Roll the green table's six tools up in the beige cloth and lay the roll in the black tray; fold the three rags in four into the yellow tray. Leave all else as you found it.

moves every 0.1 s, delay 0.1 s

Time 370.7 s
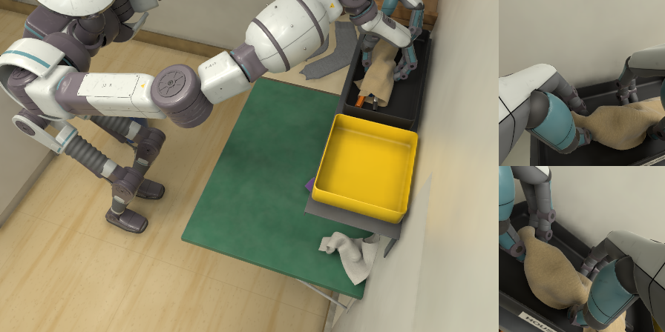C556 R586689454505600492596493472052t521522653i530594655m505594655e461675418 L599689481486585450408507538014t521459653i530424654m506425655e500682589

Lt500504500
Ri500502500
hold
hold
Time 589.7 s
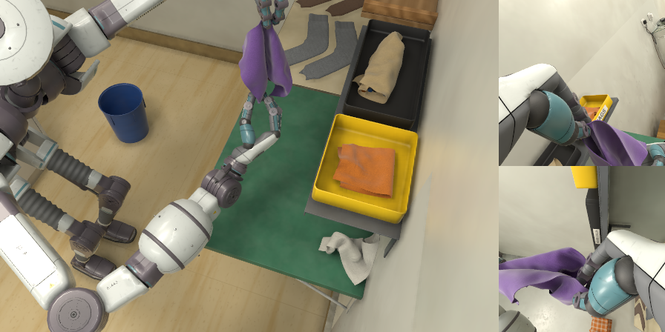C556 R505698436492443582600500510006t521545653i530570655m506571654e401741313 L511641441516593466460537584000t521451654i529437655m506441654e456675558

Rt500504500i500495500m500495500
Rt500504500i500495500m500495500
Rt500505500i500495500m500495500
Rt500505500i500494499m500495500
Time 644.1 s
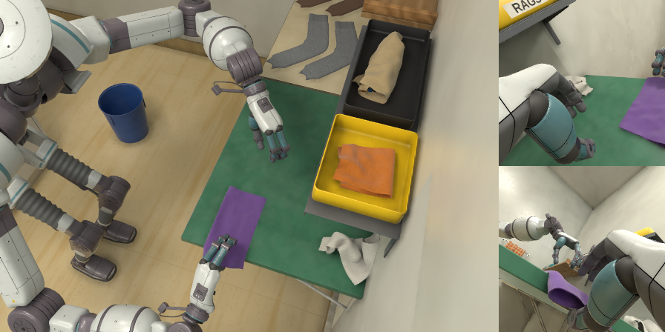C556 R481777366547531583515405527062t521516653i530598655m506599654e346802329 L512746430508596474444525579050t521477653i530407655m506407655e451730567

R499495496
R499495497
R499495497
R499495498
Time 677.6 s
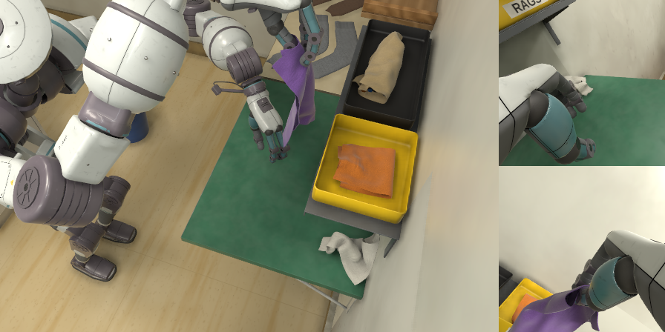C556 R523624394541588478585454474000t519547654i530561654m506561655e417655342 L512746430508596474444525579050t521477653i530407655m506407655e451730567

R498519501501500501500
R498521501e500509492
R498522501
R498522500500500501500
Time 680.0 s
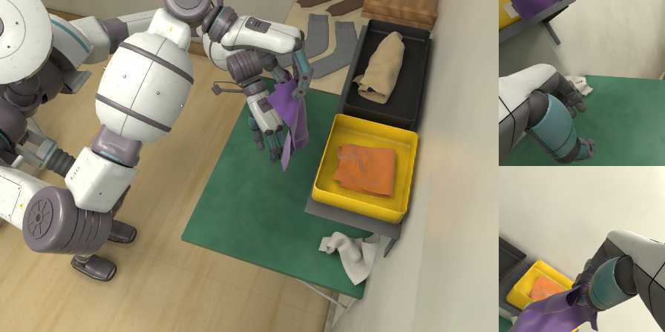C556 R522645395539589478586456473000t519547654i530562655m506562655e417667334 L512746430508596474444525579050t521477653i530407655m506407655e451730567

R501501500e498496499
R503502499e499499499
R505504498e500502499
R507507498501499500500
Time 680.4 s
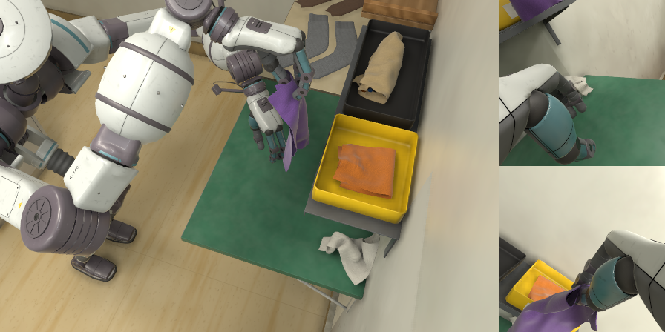C556 R523646394539589478586456473000t519547654i530562655m506562655e417667334 L512746430508596474444525579050t521477653i530407655m506407655e451730567

R509508497
R510508496500498500500
R511509496
R512509495
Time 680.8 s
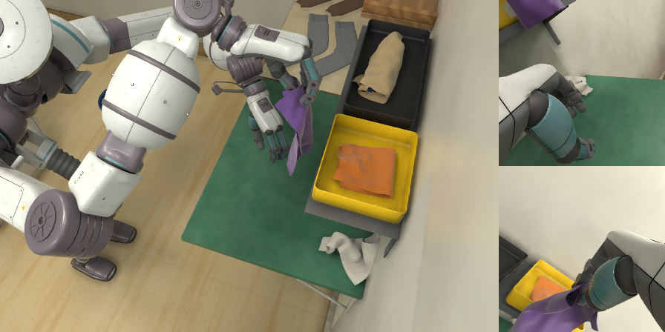C556 R527649393540589479586456475000t519547654i530562655m506562655e418670333 L512746430508596474444525579050t521477653i530407655m506407655e451730567

R512508496500499500500
R512506496
R512504496
R512504496
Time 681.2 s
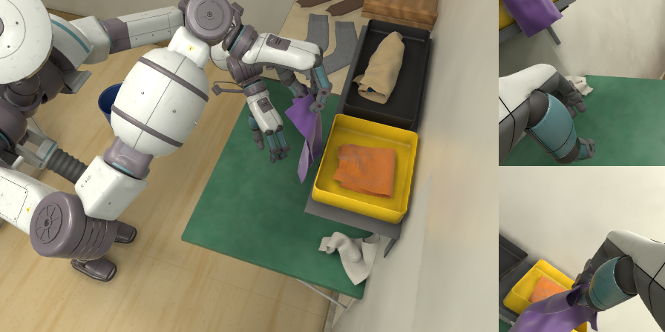C556 R532652391540590480587456476000t519547654i530562655m506562655e419672334 L512746430508596474444525579050t521477653i530407655m506407655e451730567

R512504496500501499500
R513504495
R514504495499501498500e502499503
R515503495499501498500
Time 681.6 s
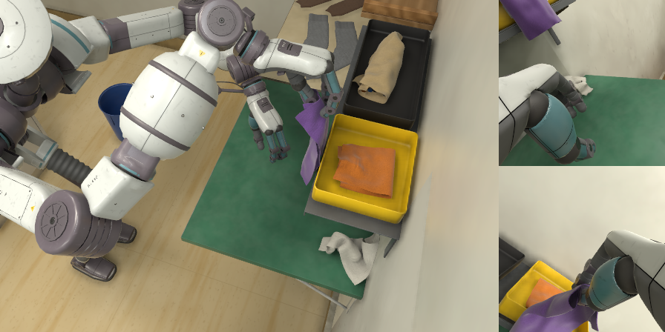C556 R537653389540589479586455475000t519547654i530562655m506562655e420673336 L512746430508596474444525579050t521477653i530407655m506407655e451730567

R514503495499502498500
R514503496500502498500
R515503495500502498500
R515502495499502498500
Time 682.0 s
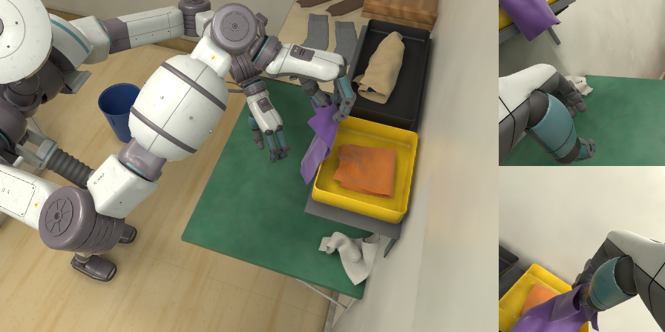C556 R543654387542588478584453473000t519547654i530562655m506562655e422673338 L512746430508596474444525579050t521477653i530407655m506407655e451730567

R515501495499502498500
R514501496500502499500
R514500495500502499500
R515500495499502498500
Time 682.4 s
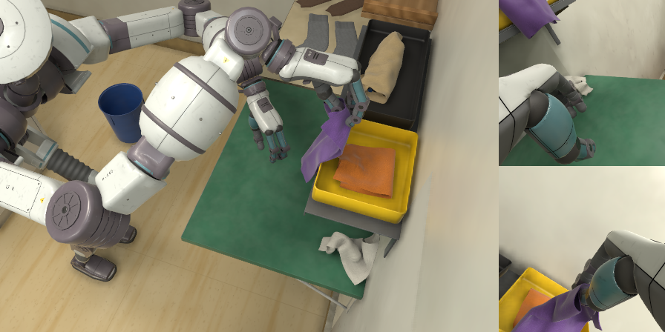C556 R550655385542587476582452470000t519547654i530562655m506562655e424673341 L512746430508596474444525579050t521477653i530407655m506407655e451730567

R516500495499502498500e504496509
R516500495499503499500
R517499494500503499500
R518501494500503498500t504520494i499489496m500494497
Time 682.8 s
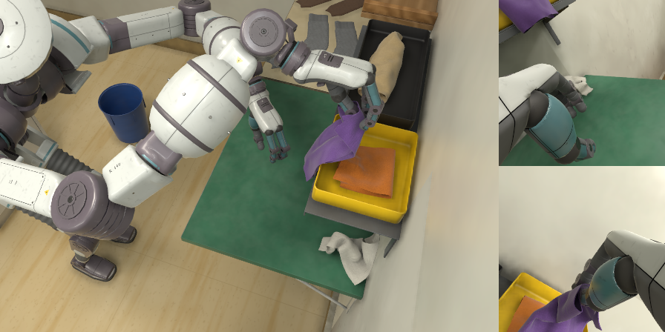C556 R556654382543586473581450468000t519547654i530562655m506562655e426672346 L512746430508596474444525579050t521477653i530407655m506407655e451730567

R518501494499503498500t503518495i499491497m500495498
R517501494499503498500t504520494i499489496m500494497
R516500495t503518494i499490496m500495497
R515501495499502499500t504519494m501494497
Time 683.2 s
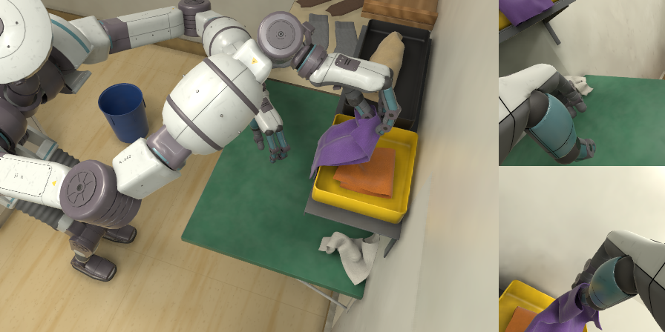C556 R564655380543586471578449465000t519548654i531562655m505562655e429672352 L512746430508596474444525579050t521477653i530407655m506407655e451730567

R514500495499503499500t503517494m501495497
R513500496t503518494m501494497
R511500496500502499500t503517495
R509500497
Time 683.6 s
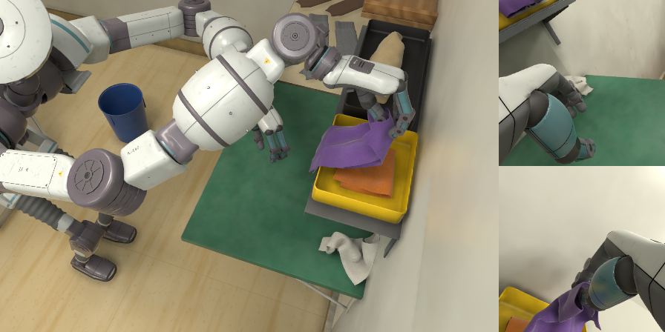C556 R569655378543585470577448463000t519548654i531563655m506562655e431671358 L512746430508596474444525579050t521477653i530407655m506407655e451730567

R506500498500501499500
R504500498499501499500
R502500500i498489496
hold
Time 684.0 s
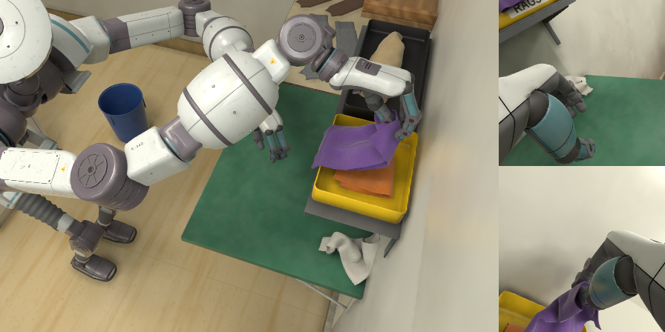C556 R571655377543585468576447462000t519549654i531563655m505562655e431671360 L512746430508596474444525579050t521477653i530407655m506407655e451730567

hold
hold
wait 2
R501499499
R502498499
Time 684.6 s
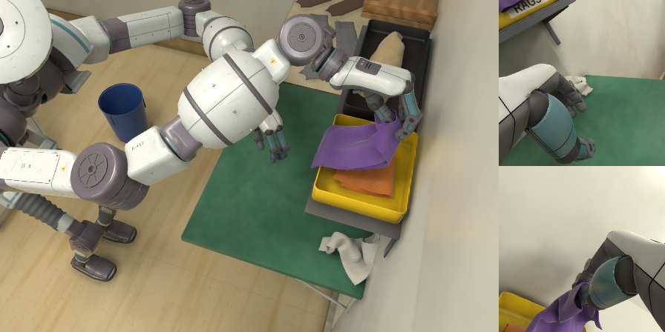C556 R571655377543584468576447462000t519548654i530563655m505562655e431671360 L512746430508596474444525579050t521477653i530407655m506407655e451730567

R503497499500501500500
R504497500
R504497500500501499500
R504497498
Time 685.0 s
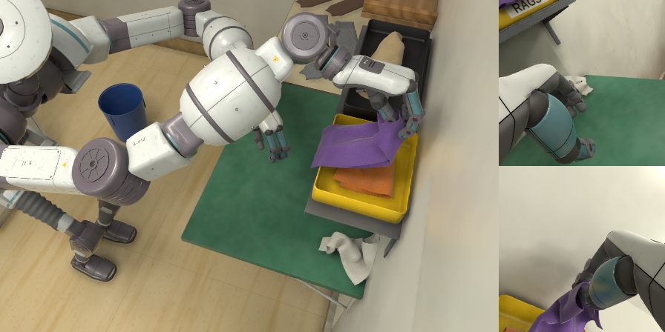C556 R573654377543584468575447461000t519548654i530563655m505562655e432670363 L512746430508596474444525579050t521477653i530407655m506407655e451730567

R504497498
R504496498500501499500
R504496500
R504497499499501500500
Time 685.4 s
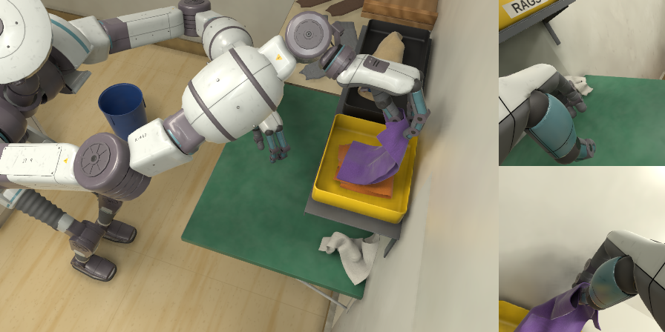C556 R574652376544584468574446460000t519548654i530563655m505562655e432669365 L512746430508596474444525579050t521477653i530407655m506407655e451730567

R504497499499501500500
R504497499
R503498499
R503498499
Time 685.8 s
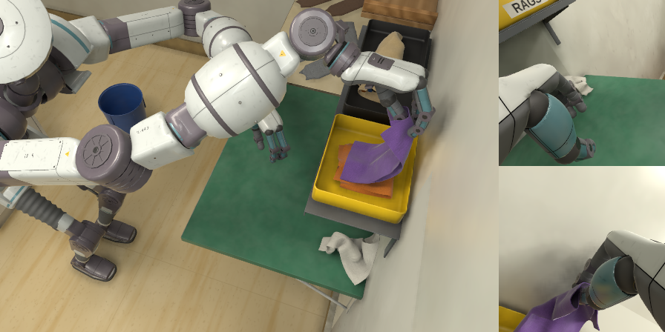C556 R576651376543584467574446460000t519548654i530563655m505562655e433667369 L512746430508596474444525579050t521477653i530407655m506407655e451730567

hold
hold
hold
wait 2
R500502500
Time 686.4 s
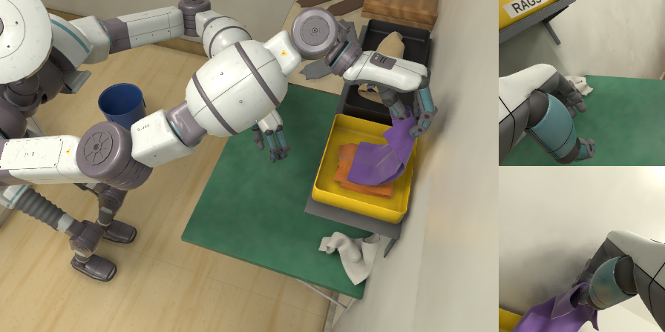C556 R576651376543584466574446460000t519548654i530563655m505562655e433667370 L512746430508596474444525579050t521477653i530407655m506407655e451730567

R500503500
R501506500500501500500e499501498
R501508500e499501497
R501510500
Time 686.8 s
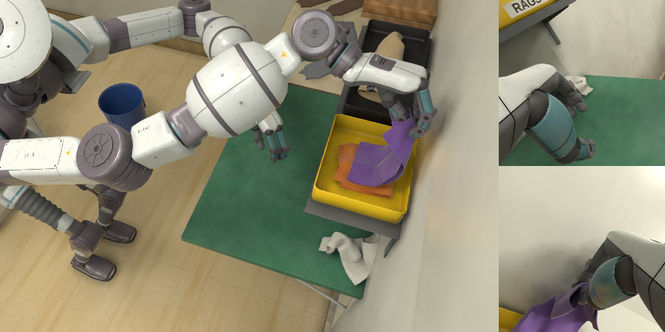C556 R576652376543584466574445460000t519548654i530563655m505562655e433668369 L512746430508596474444525579050t521477653i530407655m506407655e451730567

R500511500
R501512500500501500500
R501513501
R501512502
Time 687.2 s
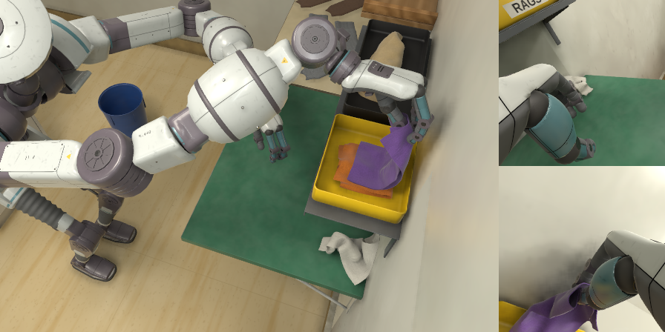C556 R577657375543583466573445459000t519548654i530563655m505562655e433671367 L512746430508596474444525579050t521477653i530407655m506407655e451730567

R500511501
R500510500500501500500
R500510500
R499510500501501501500
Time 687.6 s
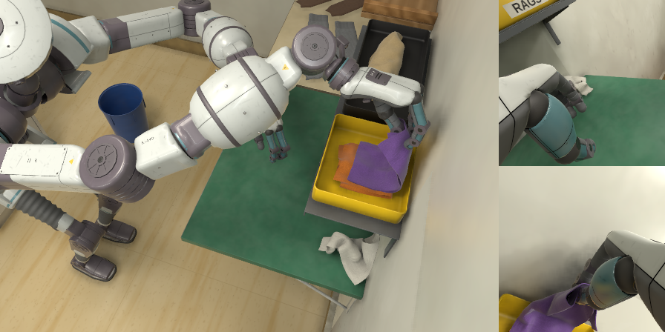C556 R577661376543583465573445459000t519548654i530563655m505562655e434673365 L512746430508596474444525579050t521477653i530407655m506407655e451730567

R499510500
R498509501501501501500
R498509501501501502500
R498508501
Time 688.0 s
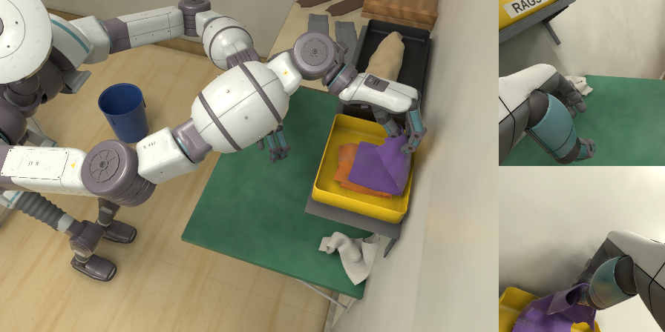C556 R576666376541584466573447457000t519548654i530563655m505562655e434675364 L512746430508596474444525579050t521477653i530407655m506407655e451730567

R498508501501500502500
R498509501
R498508501501500502500
R497508502501500502500
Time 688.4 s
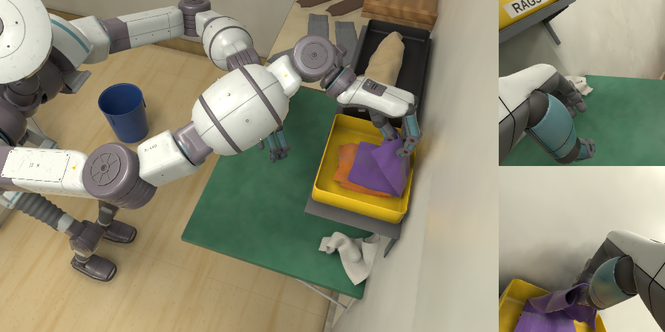C556 R575669377539586467574449456000t519548654i530563655m505562655e434677363 L512746430508596474444525579050t521477653i530407655m506407655e451730567

R496506502502500503500
R495506502502500503500e498498497
R495506502502500503500 Le500498501
R495506502502500503500
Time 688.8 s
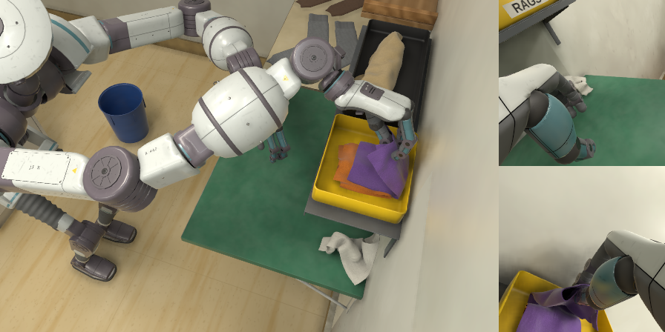C556 R573672377536588469576453455000t519548654i530563655m505562655e434677362 L512746430508596474444525579050t521477653i530407655m506407655e451730567

R496505501502500503500
R496507501502500504500
R496507502502500503500
R495506502502500503500
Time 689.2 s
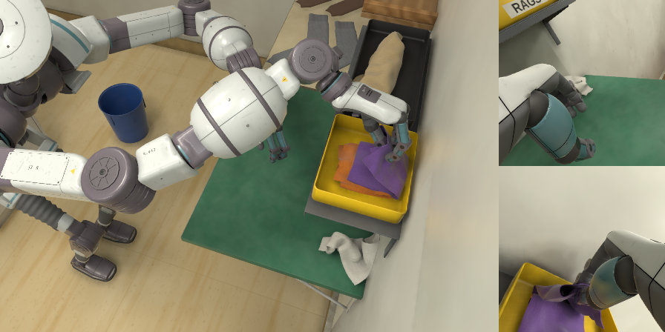C556 R571675378532590471578458454000t519548654i530563655m505562655e434677361 L512746430508596474444525579050t521477653i530407655m506407655e451729567

R495506502502500504500
R495505502502500504500
R495505502502500504500
R495505502502500504500
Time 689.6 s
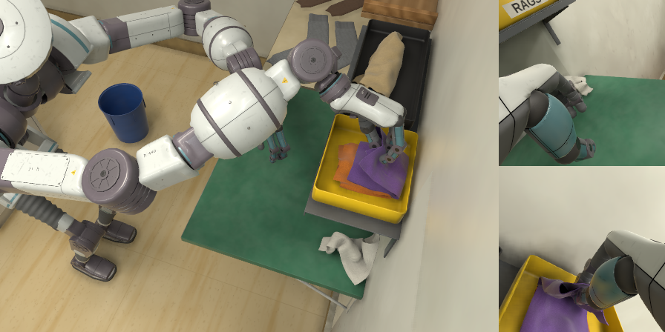C556 R569678379528592474580463453000t519548654i530563655m505562655e434678361 L512746430508596474444525579050t521477653i530407655m506407655e451729567

R495505502502500504500
R495505502502500504500
R494505502502500504500
R494506502502500503500
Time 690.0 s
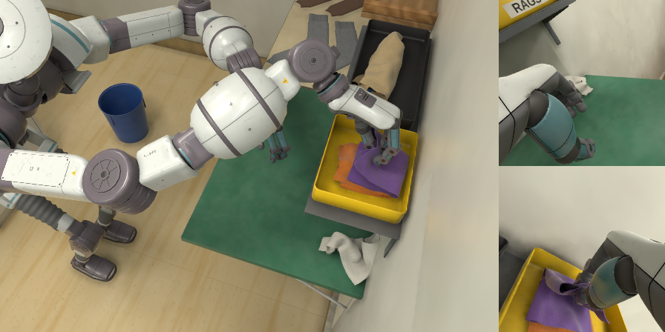C556 R567680380522595477582469452000t519549654i530563655m505562655e434678361 L512746430508596474444525579050t521477653i530407655m506407655e451729567

R494506502502500503500
R494506501502500503500
R495504501502500503500
R496503501501500503500
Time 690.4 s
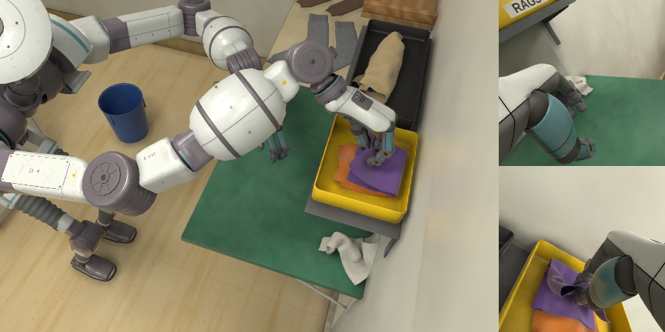C556 R564682381519596479583473451000t519549654i530563655m505562655e434679360 L512746430508596474444525579050t521477653i530407655m506407655e451729567

R497502501501500502500
hold
hold
hold
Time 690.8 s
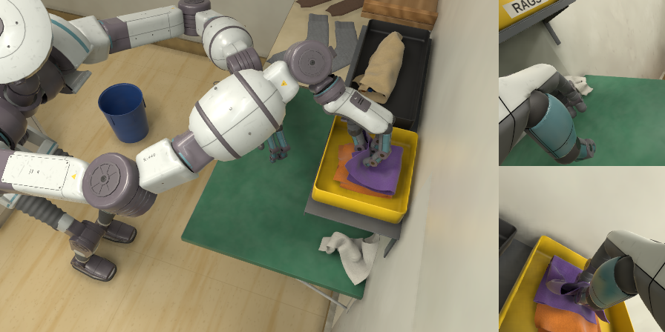C556 R563683381517597480584476451000t519549654i530563655m505562655e434679360 L512746430508596474444525579050t521477653i530407655m506407655e451729567

R500500501
Rm501494497
Rt503509496i499496498m500500498
R500499500t503496498i500508500m500511499
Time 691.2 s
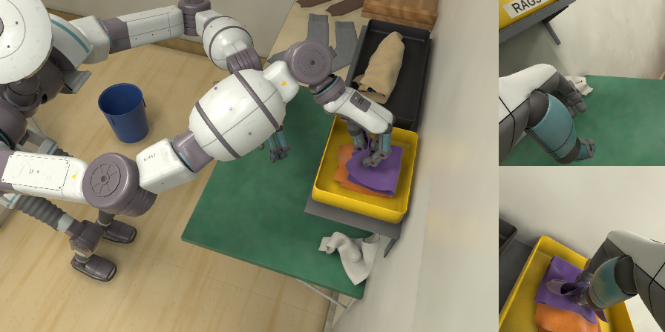C556 R563683382517597480584476451000t519548654i530563655m505563655e434679360 L512746430508596474444525579050t521477653i530407655m506407655e451729567

Rt502487499i500517501m500518501
Rt503486499i500519500m501516500
Rt501488500i500516499m500511500
Rt500495500i500505499m500504499
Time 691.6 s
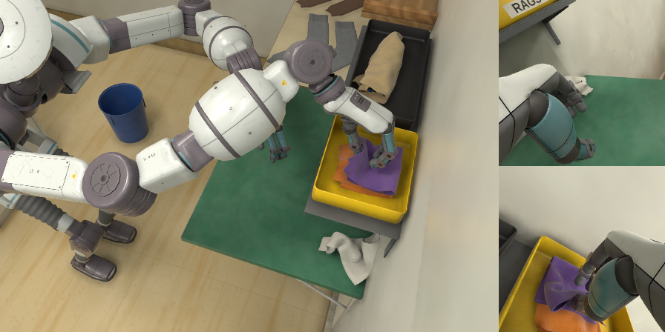C556 R563683382517597480584476451024t521535653i530581655m506580654e434679360 L512746430508596474444525579050t521477653i530407655m506407655e451729567

Rt500499500
hold
Rt500501500
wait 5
R500499500
hold
